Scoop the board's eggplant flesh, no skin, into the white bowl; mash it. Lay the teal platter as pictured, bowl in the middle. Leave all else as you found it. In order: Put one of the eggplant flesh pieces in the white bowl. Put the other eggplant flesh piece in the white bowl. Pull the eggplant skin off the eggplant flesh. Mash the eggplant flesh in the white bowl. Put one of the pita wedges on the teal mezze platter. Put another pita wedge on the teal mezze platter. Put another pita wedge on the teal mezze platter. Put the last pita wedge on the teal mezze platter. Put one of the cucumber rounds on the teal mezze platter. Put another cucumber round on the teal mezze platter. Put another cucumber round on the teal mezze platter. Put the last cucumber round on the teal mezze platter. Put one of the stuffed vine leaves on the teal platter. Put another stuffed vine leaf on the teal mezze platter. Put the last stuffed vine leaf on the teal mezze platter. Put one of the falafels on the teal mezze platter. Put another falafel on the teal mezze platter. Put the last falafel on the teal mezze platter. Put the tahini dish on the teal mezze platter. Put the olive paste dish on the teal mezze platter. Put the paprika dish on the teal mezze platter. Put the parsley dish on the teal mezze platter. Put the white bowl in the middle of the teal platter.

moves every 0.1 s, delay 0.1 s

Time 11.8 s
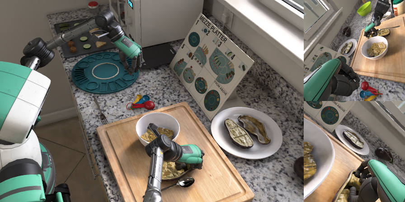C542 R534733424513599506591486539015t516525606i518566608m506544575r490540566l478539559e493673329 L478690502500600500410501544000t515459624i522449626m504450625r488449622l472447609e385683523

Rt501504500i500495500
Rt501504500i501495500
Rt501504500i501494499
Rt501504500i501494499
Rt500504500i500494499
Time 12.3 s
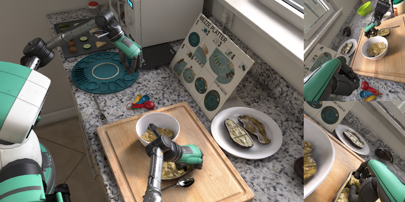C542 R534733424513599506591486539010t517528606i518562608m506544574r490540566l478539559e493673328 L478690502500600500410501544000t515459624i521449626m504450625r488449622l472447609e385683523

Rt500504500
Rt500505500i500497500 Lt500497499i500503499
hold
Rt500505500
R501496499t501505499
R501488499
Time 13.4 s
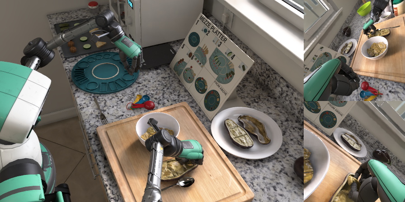C542 R534726424513599506591486539000t518536605i519556607m506543573r490540565l479539559e493670328 L478690503500600500410501544000t515459624i521449626m504450625r488449622l472447609e385683523

Rt500507497i500493497m500500497r500500497l501501497
Rt500505498i498495498m500500497r500500497
Ri500496498m500500497r500500497
Rt501503499i501497499m500500497r500500497l500500498
R499493500t500502500m500500497l500500498
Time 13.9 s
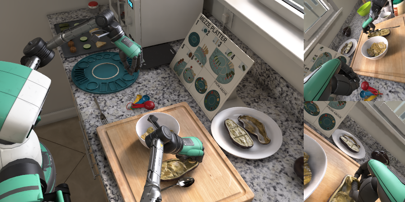C542 R534723424513599505591486539000t517538605i519553607m506544569r490540561l479540554e492668328 L478690503500600500410501544000t515459624i521449626m504450625r488449622l472447609e385683523

R499479502t501501500i500498500m500500497r500501498l500501498
R499467504m500501499r499502500l500501500
R497464506i500499500m500500501l500500501 Lt501497499
R493468511t500501500m500500503r500500503l500499503e498485510
R486476519m500499504l500499503e500484517 Le498498501
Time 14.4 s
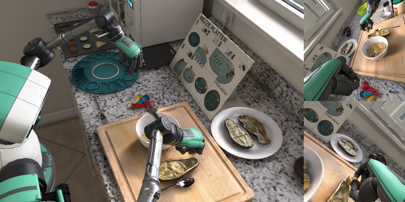C542 R533712426513599506591486539000t518537606i519553608m506544565r490541559l479541553e491665328 L478690503500600500410501544000t515459624i521449626m504450625r488449622l472447609e385683523

R481485527m500500504r500499503l500499503
R478492531t500501500m500500503r500500503
R475498532m500500503l501500502
R475500532r500500502e501491531
R476501532
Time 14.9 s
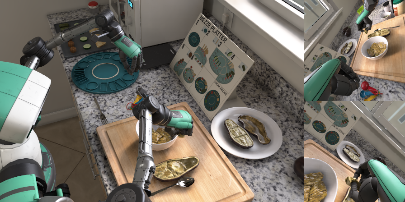C542 R523705438513599505591486539000t517537607i519553608m506543571r490541563l478539557e492659340 L478690503500600500410501544000t515459624i521449626m504450625r488449622l472447609e384682523

R476501532m500500501l500500501
R478506529r500500501
R484515522
R490523514i499499500m500500501 L500500500
R494528507e502507511
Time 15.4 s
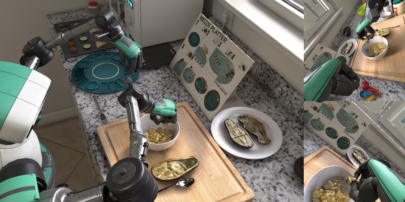C542 R512708453513599505591486539000t517537607i519553608m506543572r490541565l479539558e491658355 L478690503500600500410501544000t515459624i521449626m504450625r488449622l472447609e384682523

R497524503
R499513501i500499499
hold
hold
hold
hold
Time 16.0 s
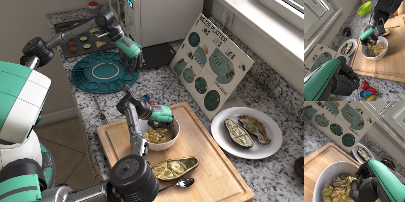C542 R510717455513599505591486539000t517537607i519554608m506543573r490541565l479539558e492660358 L478691503500600500410501544000t515459624i521449626m504450625r488449622l472447609e384682523

hold
R500499499
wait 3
Rt500499500i500501500
Rt500492502i499509501r500500501l500500501
Rt498484501i498516500m500500501
Rt499483500i498518499
Rt499488500i498516499
Rt499493499
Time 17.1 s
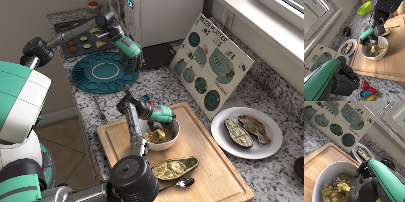C542 R510717455513599505591486539017t516523608i517568608m506543574r490541566l479539559e492660358 L478691503500600500410501544000t515459624i521449626m504450625r488449622l472447609e384682523

Rt500497500
Rt500498499
hold
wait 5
R501493498
R502480493500500501500
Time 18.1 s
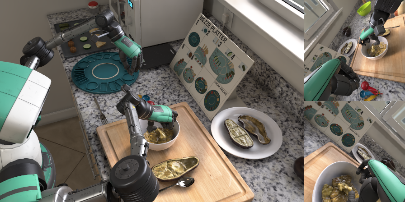C542 R510717455513599505591486539029t516516607i516577608m506543574r490541566l479539559e492660358 L478691503500600500410501544000t515459624i521449626m504450625r488449622l472447609e384682523

R505475481499501502500
R510484464498500504500
R514496450498500505500e499503452
R516501444498500506500e496505448
R516502444498500506500e493508448
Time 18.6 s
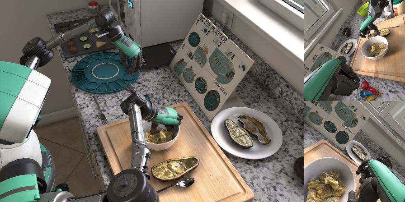C542 R514710442508600503592491539029t516516607i516577608m506543574r490541566l479539559e492659345 L478691503500600499410501544000t515459624i521449626m504450625r488449622l472447609e384682523

R516502445498500506500e490509451
R512503455498500505500
R506501476
hold
hold
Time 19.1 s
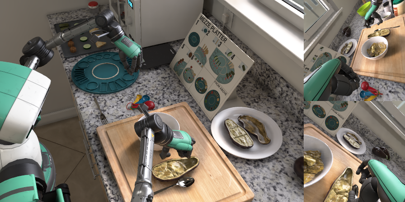C542 R521711418500600501592500539029t516516607i516577608m506543574r490541566l479539559e489663323 L478690502500600500410501544000t515459624i521449626m504450625r488449622l472447609e384682523

hold
hold
R500516499
R500533499
R499542499
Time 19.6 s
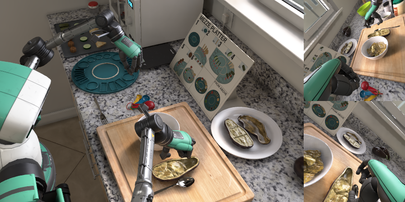C542 R521713419500600500592500539029t516516607i516577608m506543574r490541566l479539559e489664323 L478690503500600500410501544000t515459624i521449626m504450625r488449622l472447609e384682523

R499538500
R499530500e503508503
R499522500
R500517500
R500516499
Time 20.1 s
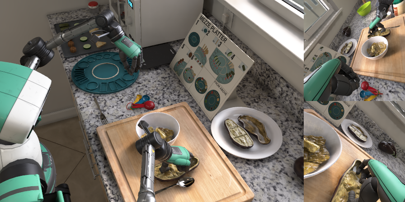C542 R521730419500600500592500539029t516516607i516577608m506543574r490541566l479539559e491670324 L478691503500600500410500544000t515459624i521449626m504450625r488449622l472447609e385682523

R500512499
hold
hold
hold
Rt501502500i500497500
Rt501505500i500495500
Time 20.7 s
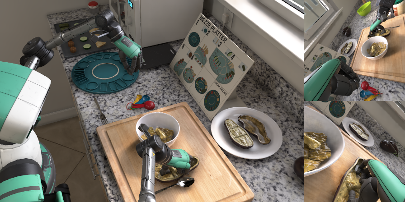C542 R521734419500600500592500539028t515517607i516577608m506543574r490541566l479539559e492671324 L478691503500600500410501544000t515459624i521449626m504450625r488449622l472447609e384682523

Ri501495500
Rt501505500i501495500
Ri501495500
Ri501495500
Ri501495500
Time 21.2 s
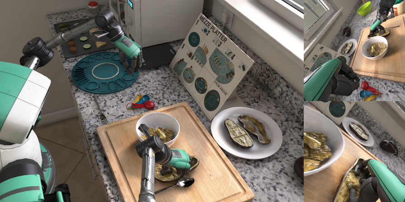C542 R521734419500600500592500539022t516521606i517572608m506543574r490541566l479539559e492671324 L478690503500600500410501544000t515459624i521449626m504450625r488449622l472447609e384682523

Ri500495500
Rt501504500i500495500
Ri500495500
Rt501505501i501495500
Ri501495500
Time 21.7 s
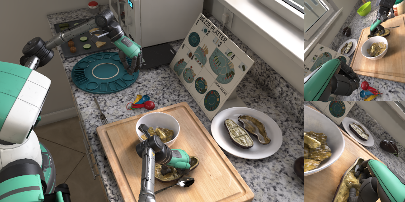C542 R521734419500600501592500539017t517523606i517566608m506543574r490541566l479539559e492671324 L478690503500600500410501544000t515459624i521449626m504450625r488449622l472447609e384682523

Rt501505501i501495500
Rt501505500i501495500
Rt500500499i500494500
Rt500499500
Rt500504499i500497498
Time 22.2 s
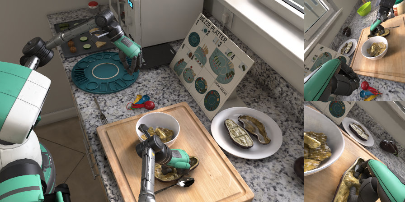C542 R521734419500600501592500539012t517526606i518561608m506543574r490541566l479539559e492671324 L478690503500600500410501544000t515459624i521449626m504450625r488449622l472447609e384682523

Rt501509498i501494496m500500498r500500498l500500498
R499504499t501514496i502490494m500500497r500500497l501500497
Rt501513495i502489494m500500497
Rt502512496i502490496m500500497r500500497l501501497
Ri502492497m500500497r500500497
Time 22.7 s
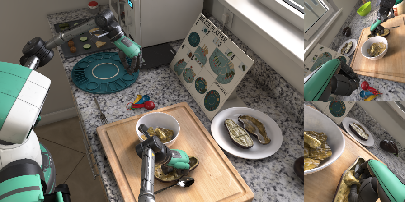C542 R521734418500600500592500539002t517532604i519555605m506543571r490541563l479539557e492671324 L478690503500600500410501544000t515459624i521449626m504450625r488449622l472447609e384682523

R500502500t501509497i501492497m500500497l500500498
R500501500t501510497i501492497m500500497r500500497l500500498
Ri501491497m500500497l500500498
Rm500500497r500501497l500501498
Rt501508497i500492497m500500497l500501498
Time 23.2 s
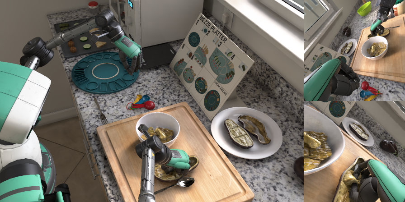C542 R521734419500600501592500539000t517536605i520552606m506543566r490540559l479540553e492671324 L478690503500600500410501544000t515459624i521449626m504450625r488449622l472447609e384682523

Rt501507498i501494498m500501498r500501498
Rt501505498i501495499l500501499
Rt501504499i500496499m500501499r499501499l500501499
Rt501503499i500497499m500501500
Rt501502500i500498500m500500501r499501501l500499501
Rm500500503r500500502l501499502
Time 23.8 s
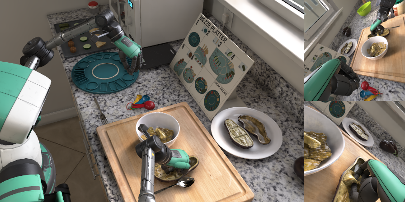C542 R521734419500600501592500539000t517535606i519553607m506544564r490542557l478542551e492671324 L478690503500600500410501544000t515459624i521449626m504450625r488449622l472447609e384682523

Rt500501500i500499500m500499504r500499503l501498503
Ri500499500m500500504r500499504l501499503
Rm500500504r500499504l500499503
R500501500t501501500m500500504l500500503
R500495500r500500502
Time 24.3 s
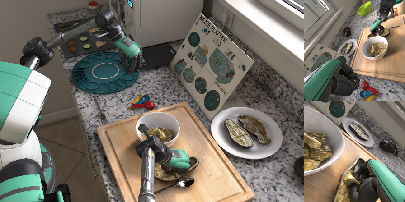C542 R521734419500600501592500539000t517535606i519553607m506544569r490541562l478540556e492671324 L478690503500600500410501544000t515459624i521449626m504450625r488449622l472447609e384682523

R500489499m500500502r500500502l501500502
R500483499t500501500i500499500m500500502
R500481500
R500480501
R500482500r500499501l500500501e497489501
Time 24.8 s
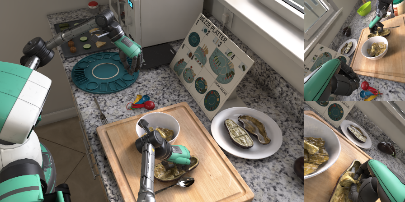C542 R521727418500600501592500539000t517534607i519554608m507543572r490541564l479540558e491670323 L478690503500600500410501544000t515459624i521449626m504450625r488449622l472447609e385682523

R500488500m500500501e498492501
hold
hold
hold
hold
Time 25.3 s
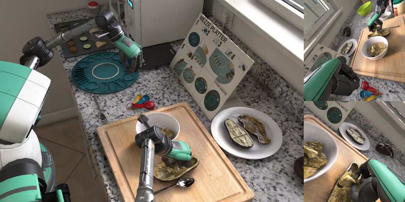C542 R521723418500600500592500539000t517534607i519554608m507543573r490540565l479540559e490667323 L478690503500600500410501544000t515459624i521449626m504450625r488449622l472447609e384682523

R499483502
R498467504
R496458508
R493462512
R488473522e501483522
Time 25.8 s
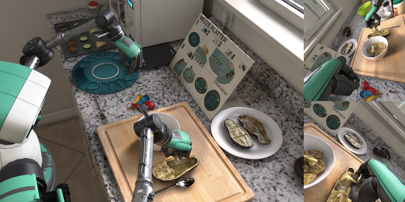C542 R520711421500600500592500539000t517534607i519554608m507543573r490540565l479540559e490664325 L478690503500600500410501544000t515459624i521449626m504450625r488449622l472447609e384682523

R482485532e503483531
R479494539
R478498541
R477501540
R478502538e500492540
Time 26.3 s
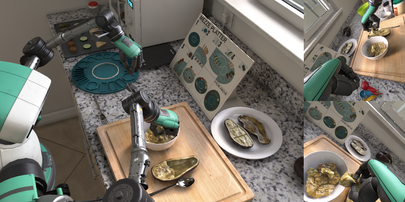C542 R510705438500600500592500539000t517534607i519554608m507543573r490540565l479540559e491657340 L478690503500600500410500544000t515459624i521449626m504450625r488449622l472447609e384682523

R481509533
R485518526
R491527515
R496529507
R499520502
